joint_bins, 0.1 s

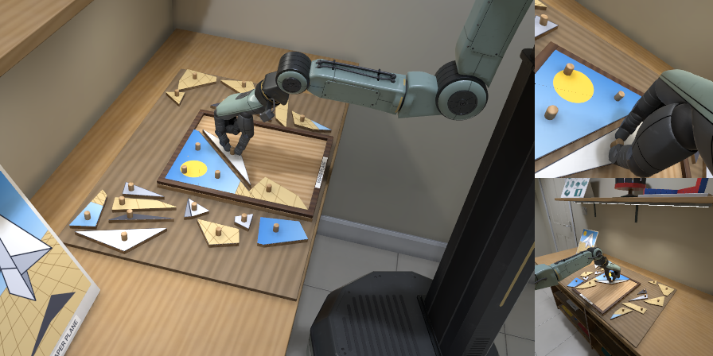R joints 12 -1 95 -12 -59 21, 559 -118 53, 0 0 -100, 87 -49 0, 0, tips 20 42 149, 22 69 150, 8 53 80, -14 50 72. Torso joints 789. Base. Camera 624 994 895, -11 -76 -64, -99 7 8

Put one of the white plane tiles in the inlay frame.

126 129 127 127 128 130 1 128 128 128 128 128 128 128 128 128 128 128 128 128 128 128 128
